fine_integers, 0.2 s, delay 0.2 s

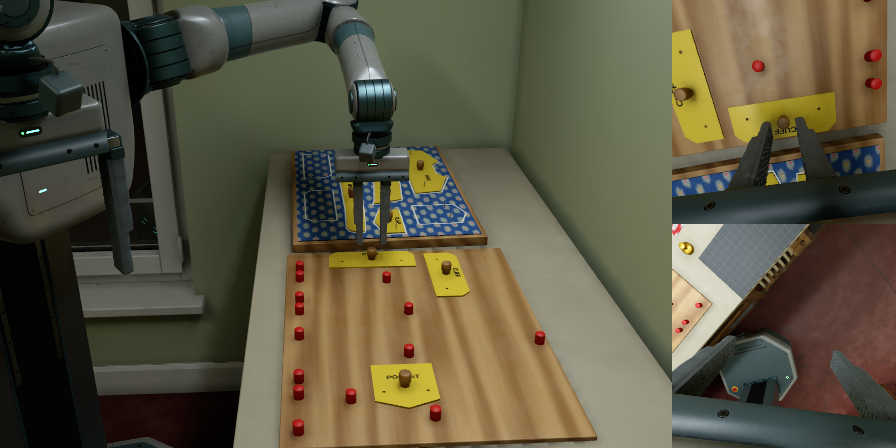R 432 -302 331, 0 0 -100, -38 -93 0, 128. L 389 421 56, 0 0 -100, -86 -51 0, 32. Base. Camera 982 -707 677, -46 78 -42, 86 50 -2
43248,-30242,33065,30806,-6075,19,12800,38862,42099,5620,27303,-15524,-4,3164,0,0,0

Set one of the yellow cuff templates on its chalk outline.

43258,-30234,33064,30818,-6077,13,12800,38984,42102,2842,27328,-15529,-9,3164,-2,-4,1
